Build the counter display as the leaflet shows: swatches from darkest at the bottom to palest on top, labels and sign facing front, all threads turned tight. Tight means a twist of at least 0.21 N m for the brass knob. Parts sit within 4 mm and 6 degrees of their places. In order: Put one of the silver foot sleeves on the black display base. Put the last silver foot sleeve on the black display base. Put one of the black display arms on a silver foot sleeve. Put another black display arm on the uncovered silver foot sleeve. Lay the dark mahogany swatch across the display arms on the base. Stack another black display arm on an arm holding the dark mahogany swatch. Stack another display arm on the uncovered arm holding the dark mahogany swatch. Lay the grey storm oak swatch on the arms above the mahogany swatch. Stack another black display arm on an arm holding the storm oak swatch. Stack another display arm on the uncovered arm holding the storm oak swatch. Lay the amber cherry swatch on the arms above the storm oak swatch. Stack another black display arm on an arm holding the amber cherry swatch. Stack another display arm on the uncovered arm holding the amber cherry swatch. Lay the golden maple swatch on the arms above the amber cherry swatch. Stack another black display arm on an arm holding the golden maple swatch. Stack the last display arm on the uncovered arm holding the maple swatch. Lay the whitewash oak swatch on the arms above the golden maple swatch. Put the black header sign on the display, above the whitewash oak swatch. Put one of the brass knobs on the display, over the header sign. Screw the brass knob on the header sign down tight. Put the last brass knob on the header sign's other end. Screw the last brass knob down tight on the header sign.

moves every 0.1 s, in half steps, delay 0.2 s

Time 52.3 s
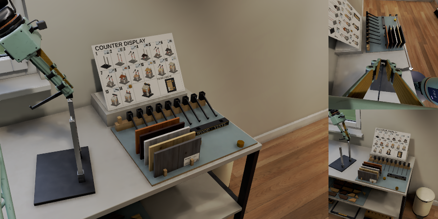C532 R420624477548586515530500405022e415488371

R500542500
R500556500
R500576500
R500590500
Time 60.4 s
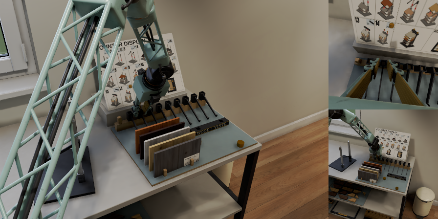C532 R477684539474585545586499551031e475526423

R500500500
R500500500500500500500
hold
hold
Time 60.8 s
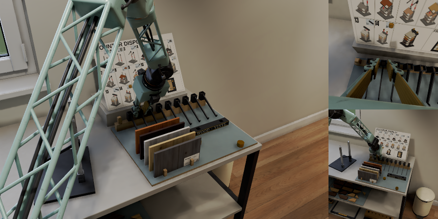C532 R477684539475585546587499550026e474526423

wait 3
R500480500
R500460500
R498442499
R498442496500502500500
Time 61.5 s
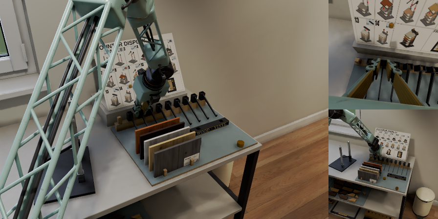C532 R478683539474585546586499550022e474525423

R490438484500510500500
R481434470500520500500
R464426459498528499500
R455422454497534500500
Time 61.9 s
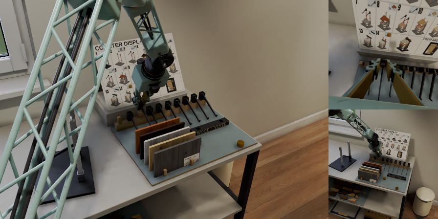C532 R477671538475585547588499548022e472518416

R451430459497534500500
R456442466497530500500
R462454470496526499500
R467462471496524499500
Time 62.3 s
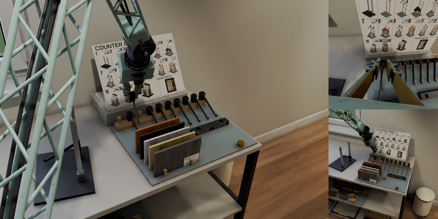C532 R468655529486584552596499527022e460504401

R473466473497522500500
R475470473499522502500
R477474472499520502500
R479478471498520499500
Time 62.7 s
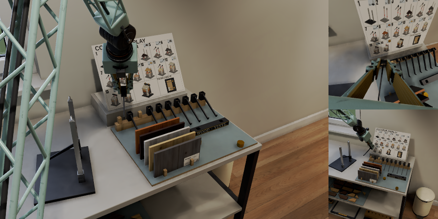C532 R461647523496585552600499509022e451497391

R482480471498518499500
R483480469497518500500
R485480468497520500500
R483482466497520500500
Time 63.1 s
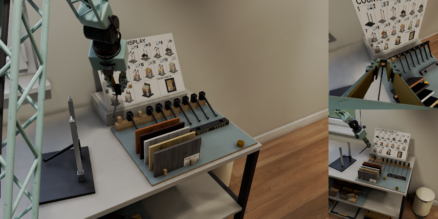C532 R457642517503585553600500495022e446492384

R483482466498522499500
R484482462498522499500
R484482459499524502500
R483478451499528502500
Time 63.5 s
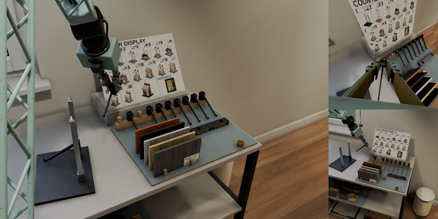C532 R453638510510585551598500481022e441489377

R480476444497532500500
R477476439498536499500
R478476434497538500500
R477476429496540499500
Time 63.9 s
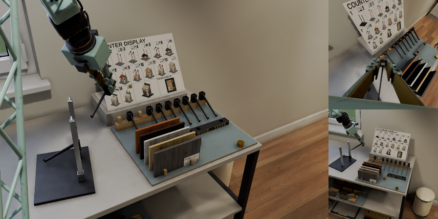C532 R450633500519585549593501462022e437485369

R477476426494540501500
R475476425494540501500
R476476423494538501500
R473476421494538501500
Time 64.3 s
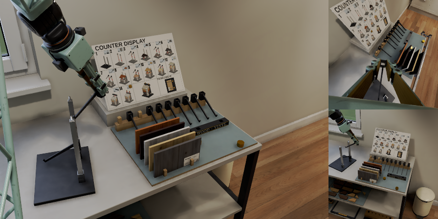C532 R444628486531585542579501439022e432482359

R473476418496540502500
R471476411496540502500
R467476409494540501500
R465478409494538501500
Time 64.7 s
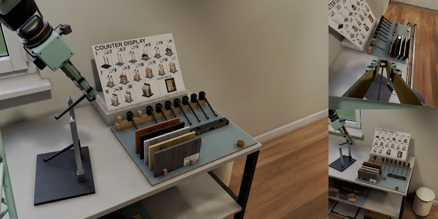C532 R439622470540586532560502420022e428480351

R466482417492532501500
R472496435493524502500
R480514457493518502500
R489524479494512501500
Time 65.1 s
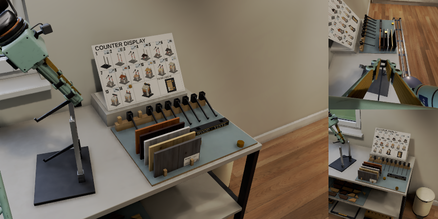C532 R432617452547585522539503408022e427478342

R495522491
hold
R500504500
hold
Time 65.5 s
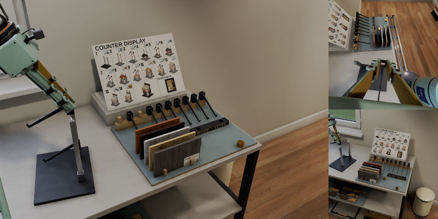C532 R429620446549586516530500405022e425479344

hold
hold
R500510500
R501520498
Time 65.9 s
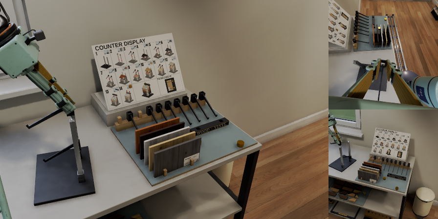C532 R429621446548586515530500405022e425479345

R502526501
R500524500
R500524500
R498528499
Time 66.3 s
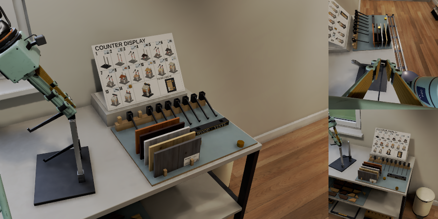C532 R430625446548586515530500405022e424479347

R500540500500500503500
R500556500
R500574500
R497588500
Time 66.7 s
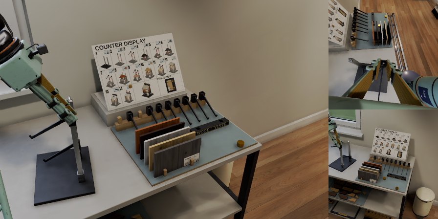C532 R430632446548586515530500405022e422480351

R500596500
R500598500
R500596500
R500598500
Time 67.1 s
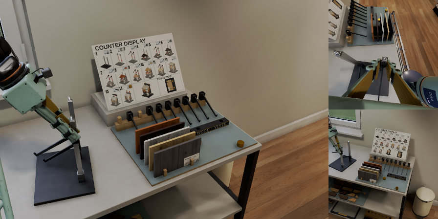C532 R430651446548586515530500405022e417485363

R498592499
R498586499499500502500
R500570500
R500554500
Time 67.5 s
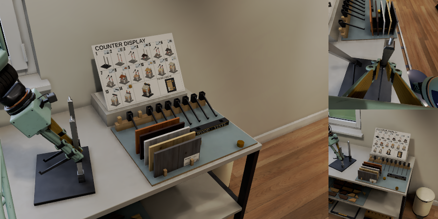C532 R430671446548586515530500405022e411493380

R500536500
R498524499
R500512500
hold
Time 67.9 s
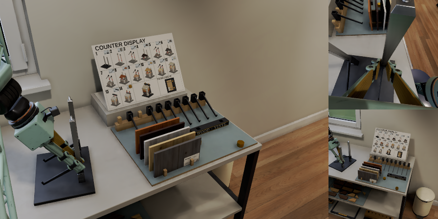C532 R430681447548586515530500405022e406499390

R500502500
hold
R500500500
hold
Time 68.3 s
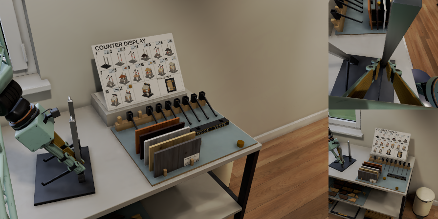C532 R430682446548586515530500405022e406500392

hold
hold
R500500500500500500510
R500500500500500500509
hold
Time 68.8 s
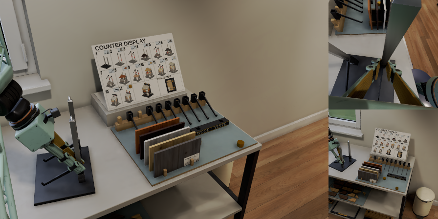C532 R430682446548587515530500405022e406500391

hold
hold
hold
hold
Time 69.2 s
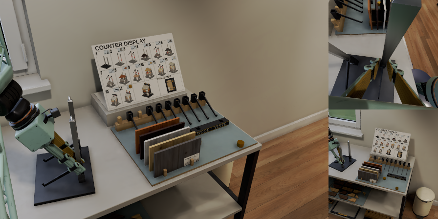C532 R430682446548587515530500405031e406500391

hold
R490484497
R479464494
R469436488499500502500
R463418489496498505500
R463400486497498508500
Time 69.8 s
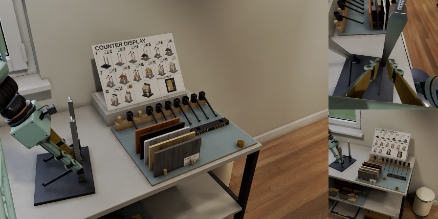C532 R427677445548587515530500405031e406498388

R467394490495498509500
R476390492494498511500
R482388494491496511496
R489386494491496511500
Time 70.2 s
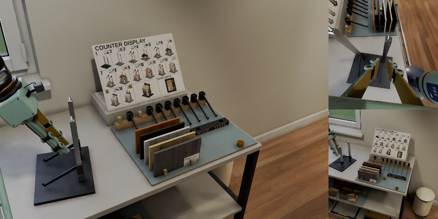C532 R419656443543589515532500405031e412488369

R496386499491496511494
R509390507493498512500
R526398515493496512500
R552422531491496511500
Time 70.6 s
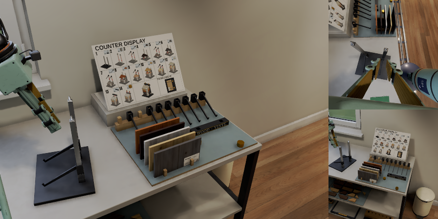C532 R417633442534593512536499407025e422480349

R574452542493496509497
R588486553493496509500
R593508553494496511500
R595528557494496511500
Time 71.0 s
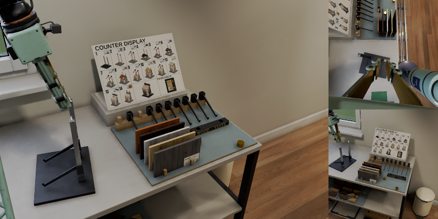C532 R429619449524597509539498408022e431478341

R597538555495496509496
R595546554495496509500
R594548555497496510500
R594550555497494510500
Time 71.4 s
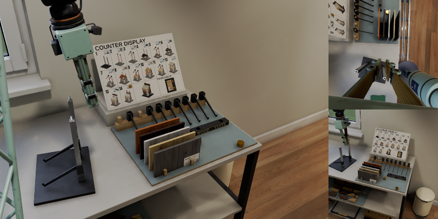C532 R448624460514599504542498409018e437480353

R593550553498494509500
R593550553497496508500
R592550551497496508500
R593552553498496509500
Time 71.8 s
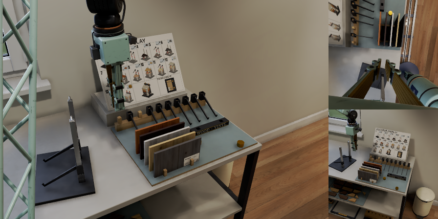C532 R467634471504600500546498411018e447486370

R593554553498496509500
R591554553498496509500
R589558552498496506500
R581560546498496506500
